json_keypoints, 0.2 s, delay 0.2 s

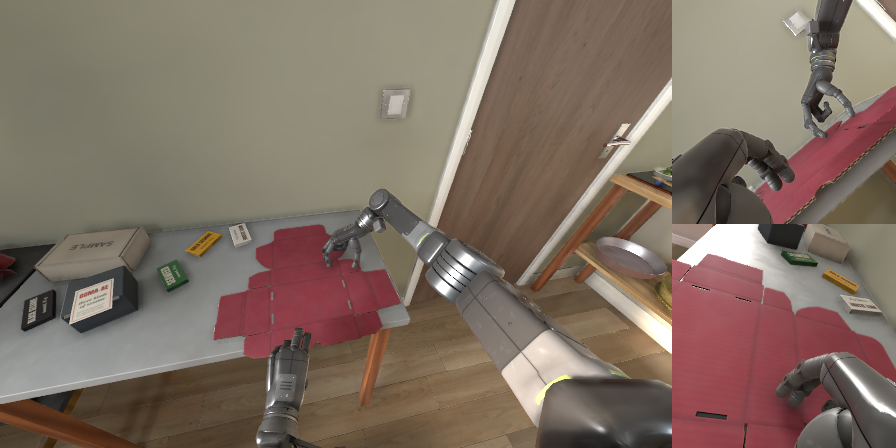R 587 -164 819, -26 13 -96, 34 94 3, 60, tips 16 9 124, 24 84 125, 6 84 125, -10 40 66, -21 39 60. L 357 -12 816, 71 -17 -68, -65 23 -73, 40, tips 15 -20 125, 23 -74 125, 6 -75 126, -10 -40 66, -21 -39 60. Base. Head -14 37. Camera 96 -20 1390, 75 -19 -63, -24 -97 1
{"right": {"points": [617.3, -179.5, 933.6, 573.0, -201.8, 817.3, 600.4, -126.5, 820.0], "thumb": [15.6, 8.8, 124.2], "index": [23.7, 84.2, 125.3], "middle": [6.2, 83.8, 124.5], "ring": [-10.0, 40.3, 66.2], "little": [-21.3, 39.3, 59.7]}, "left": {"points": [272.1, 8.4, 897.8, 338.0, -5.6, 794.2, 376.5, -19.2, 837.7], "thumb": [14.6, -19.6, 124.5], "index": [23.3, -73.9, 125.2], "middle": [6.1, -74.6, 125.6], "ring": [-10.1, -40.4, 65.9], "little": [-21.5, -39.2, 59.7]}, "base": [0.0, 0.0, 0.000], "head": [-0.239, 0.644]}

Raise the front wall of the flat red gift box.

{"right": {"points": [615.1, -181.2, 921.8, 569.8, -203.3, 805.7, 597.2, -128.0, 808.4], "thumb": [14.9, 9.9, 124.2], "middle": [6.8, 85.1, 125.7], "ring": [-10.1, 40.8, 66.0], "little": [-20.5, 38.8, 59.7]}, "left": {"points": [293.5, 7.7, 900.7, 364.5, -8.2, 800.6, 400.7, -21.6, 846.3], "thumb": [14.7, -19.5, 124.5], "index": [23.0, -74.5, 125.3], "ring": [-10.2, -40.4, 65.9], "little": [-21.2, -39.3, 59.8]}}
